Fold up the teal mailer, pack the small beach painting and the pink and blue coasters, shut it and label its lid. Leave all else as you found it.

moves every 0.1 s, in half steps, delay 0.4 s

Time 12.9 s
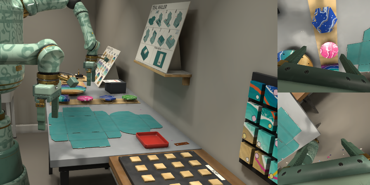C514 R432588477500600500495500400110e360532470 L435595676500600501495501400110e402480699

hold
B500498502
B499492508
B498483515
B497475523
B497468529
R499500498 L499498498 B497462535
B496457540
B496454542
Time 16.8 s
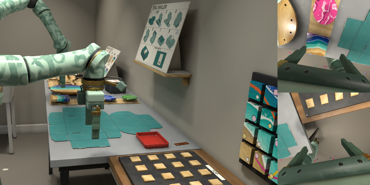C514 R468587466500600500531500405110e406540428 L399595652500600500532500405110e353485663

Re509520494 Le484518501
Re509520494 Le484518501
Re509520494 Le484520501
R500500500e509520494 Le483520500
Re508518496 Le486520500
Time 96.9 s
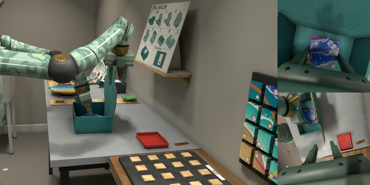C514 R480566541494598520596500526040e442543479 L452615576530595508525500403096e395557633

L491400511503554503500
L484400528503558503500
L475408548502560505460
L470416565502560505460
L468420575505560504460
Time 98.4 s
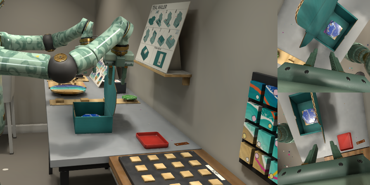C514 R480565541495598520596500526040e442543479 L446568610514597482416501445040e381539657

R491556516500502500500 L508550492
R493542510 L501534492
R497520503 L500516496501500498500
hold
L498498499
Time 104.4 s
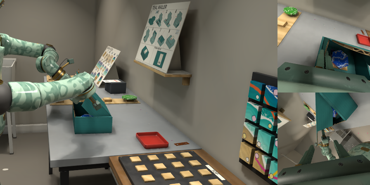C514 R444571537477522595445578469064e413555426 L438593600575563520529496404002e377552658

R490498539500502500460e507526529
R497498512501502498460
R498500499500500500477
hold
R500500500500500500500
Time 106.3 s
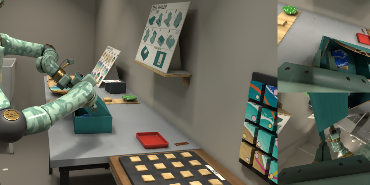C514 R442568555475500597430569482002e415578442 L435595599572566519528497404018e376553659

R493512497501500494500 L526474546464506528500
R484526491503500484500e475528498 L565456536455506533482
R486526492504502486500 L584444523453508534500
R495514496501502494500 L583444509453508534500
L571454476453508534500
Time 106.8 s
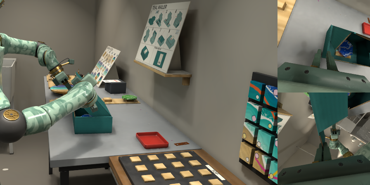C514 R441568554475500597431570482002e415579441 L428596608556583499525482405018e359547671

L560464436450508535500
L548478407450508535500
L536494394449508537500
L525506391449508537500
R501502498500500500500 L520510396449508537500e562558415
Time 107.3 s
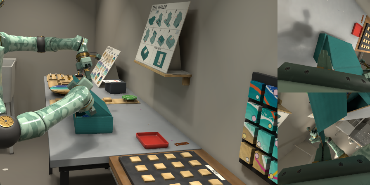C514 R439572553475500597436576484002e411582441 L448583609526587458530451418000e372543664

R497508497505500483500 L507516423463506526500e538562436
R493516497511500459500 L492524457482502512500e507552473
R488520497514500441500 L487518486e493532497
R487524499517500429500 L491508496
R492526499518500423500
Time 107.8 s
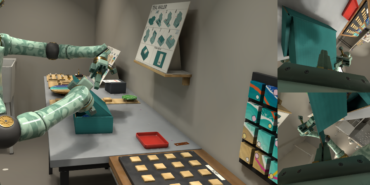C514 R439572553475500597438577484002e411583441 L456583581494562421546432443000e390554644

R497528501518500421500
R501528503520500422500
R504528502520502422500
R507526503518502423500
R514524504518502421500
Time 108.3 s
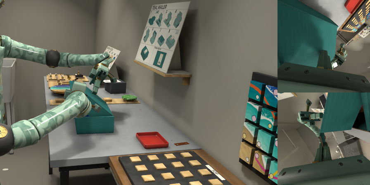C514 R437578552475500597492600498002e404593446 L454586577493558419547430446000e389558643

R516520504519502425500
R517518505516502431500
R507506503506502470500
R494490499494502525500
R484482497485502557500
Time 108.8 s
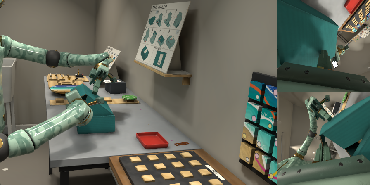C514 R439586553475500597559579516002e398602455 L454586577493558419547430446000e389558643

R484478496483500567500
R486476496483500567500
R491476496483498565520
R493482497489498547500
hold
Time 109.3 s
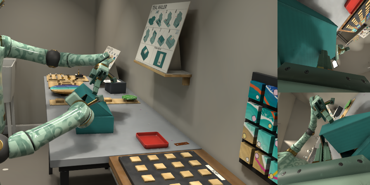C514 R439586553476500597559579515002e399601454 L454586577493558419547430446000e389558643

R498498499498500504500
R501500498
R505498472479496504500
R510496435451490512500
R491488433437488516500
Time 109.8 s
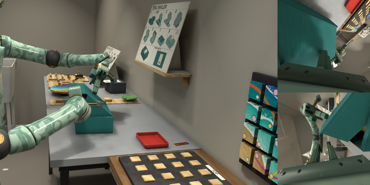C514 R437581553475500597516599504022e402595447 L454586577493558419547430446000e389558643

R460482461437490516500
R446484510435490516500
R449492554433488519478e593452577
R458496584430488520500e610454625
R462498595429488518500e606438654
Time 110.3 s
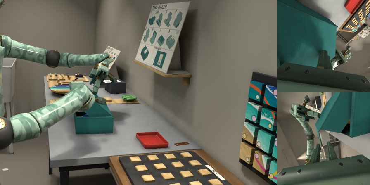C514 R436579542468531590508595470022e412574435 L454586577493558419547431446000e389558643

R464498589433490515500e584426660
R468498580440492514500e555426652
R477498553459494509500e529448606
R491498522483498504500
hold
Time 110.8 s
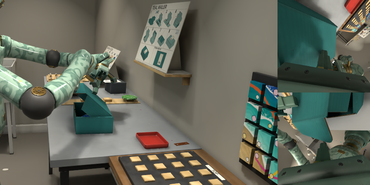C514 R425578557452568556501564423000e433563459 L454586577493558419547430446000e389558643

hold
R498498499
hold
R506512501498498499500 L500500500
R519530502494496498500 L503502499
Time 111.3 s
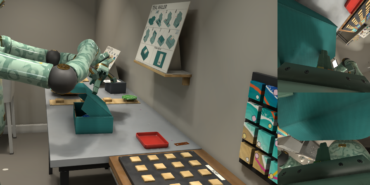C514 R420578568445578531501538407000e441552481 L454586577493558419547430446000e389558643

R523544503484490482500 L503504499
R520550504471482461500
R523548508472484453500
R530544511482492455500
R537540509493496456500
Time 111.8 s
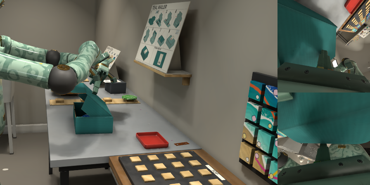C514 R423583569446580527504535406000e441552485 L455586577493558419547430446000e389558643

R542534509499498456500e497508512 L495504496
R539526510506500455500e497514501 L492508494502500496500
R535520509509500454500e499514493 L485512494502502494500
R525516506510500456500 L482520492503502493500
R512516503509500463500 L479526493504502491500
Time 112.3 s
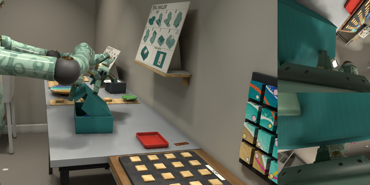C514 R430595571481598508522512403000e441548494 L455586578493558419547430446000e389558643

R500510500510500467500 L477532492507502490500
R490504498510500472500 L477536492509502489500
R472492488 L481534494513504490500
R456480477501500503540 L484530496517506492500
R464470463499500513500 L486528496520506493500
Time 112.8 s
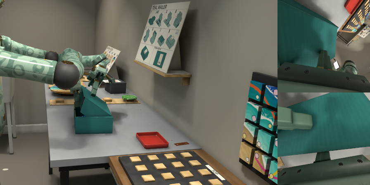C514 R436602572517597515527510404000e441551493 L452590577497560420542428445000e385562647

R485470448498500514500 L488526497519504495500
R510468430497498516500 L493524497518504494500
R527466416499498517500e494490402 L494522498513504495500
R542468427499500517500e489496413 L496518498510502498500
R555476452497500516500 L496514498507502499500
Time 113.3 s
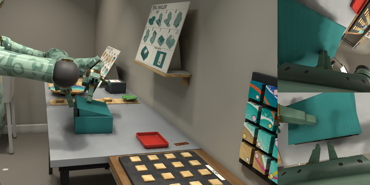C514 R429598567523596518527512404039e442548489 L448597576500570428535433435000e384563648

R572480483497500516500 L498512499
R592484504497500516500 L498512499
R599484514500498515500 L498508499
R596484515500498515500
R565490510
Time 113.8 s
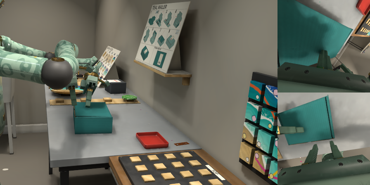C514 R440590550508598518526515405040e440545469 L447602575501578437531440426000e384562648

R526496505
R504498502500502500500 L498504499
R500498500
hold
L498502499
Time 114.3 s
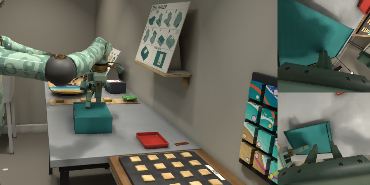C514 R461586553495598517525517405040e441544475 L447603575501577437531440426000e384563647

L496478509510508496500
L494442525524518489500
L492436555530524485500
L491460583532524485532
L491484609534526486500
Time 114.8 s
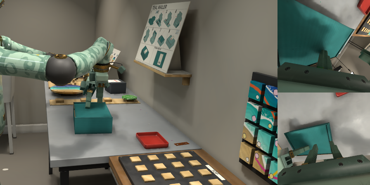C514 R462586553495598517524517404040e441543476 L447602576500579439528441424000e385561648

L489494623535528484500
L488498630536528483500
L489498632536526483500
L489498632537526483500
L489498632537528483500
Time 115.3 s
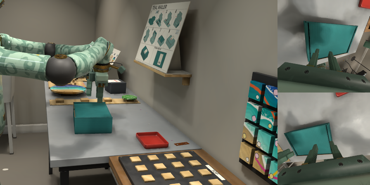C514 R462586553495598517524517404040e441543476 L445593600502594465501465406032e381549656

L489498632537528483500
L490498631536528483500
L489498632537528483500
L489500632537526483500
L490498631536526481500
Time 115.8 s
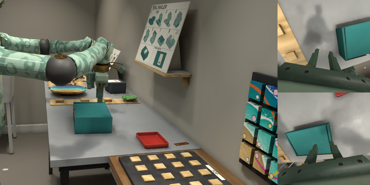C514 R462586553495598517524518404040e441543476 L442593635513599496473499404032e368546666

L489498632536526481500
L489498632538526481500
L489498632538528481500
L490498631536528481500
L490496631536526481500
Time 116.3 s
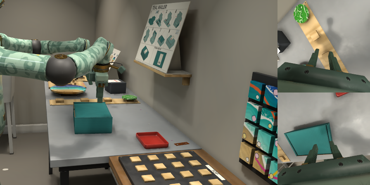C514 R462586553495598517524517404040e441543476 L439592671531593522453535419032e352549674

L489496632536526481500
L489496632536528481500
L490498626536526483500
L490496615533524484500
L492496579523516486500
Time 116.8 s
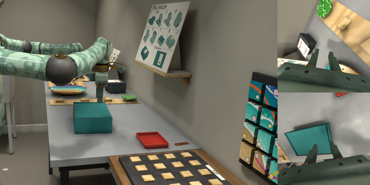C514 R462586553495598517524517404040e441543476 L437592706552575540444566449032e336550677

L496496535
hold
hold
L525522517496506498500
L549542534493510497500
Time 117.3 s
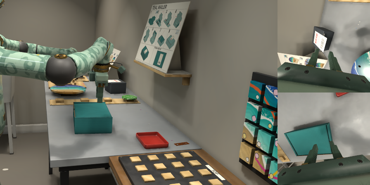C514 R462586553495598517524517404040e441543476 L435592730568559545446581476032e331551678

L555544534495508496500
L546534526497502497500
L535524519
L529520514
L518514510
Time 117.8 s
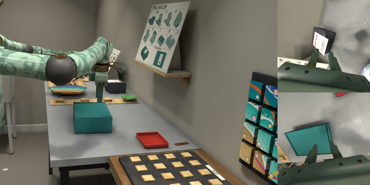C514 R462586553495598517524517404040e441543476 L442598735570559539446581476032e339555676

hold
hold
hold
hold
L501500498500500500468
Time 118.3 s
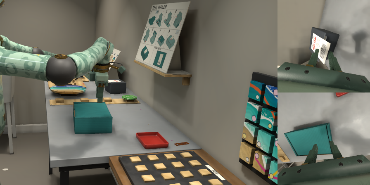C514 R462586553495598517524517404040e441543476 L449604739571559539447581475032e357559669

hold
L498498499
hold
L498512499
L491492496
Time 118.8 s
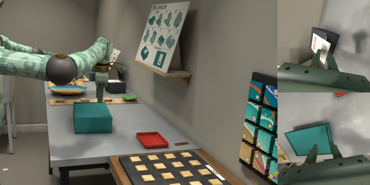C514 R462586553495598517524517404040e441543476 L449603739572558539448581475005e356559670

L482468490
L472440479e437462532
L466420468499502502500
L464424448
L467436429
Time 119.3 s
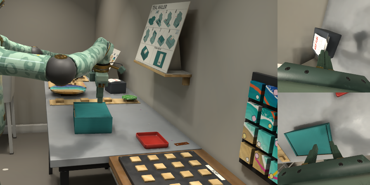C514 R462587553495598517524517404040e441544476 L449601738572558539447581476000e355558671

L480460409499502497500
L493482393500504496500
L502496383502506494500
L504500382502506494500
L504502382500506496500
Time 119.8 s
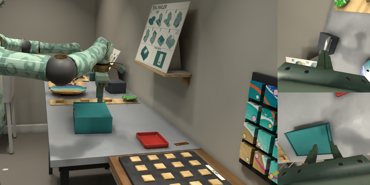C514 R462586553495598517524517404040e441544476 L440582723572558539447582476000e332548678

L504502382500504496500
L506502383501504494500
L506502383501506494500
L504502384502506494500
L504502384502504494500e535522493
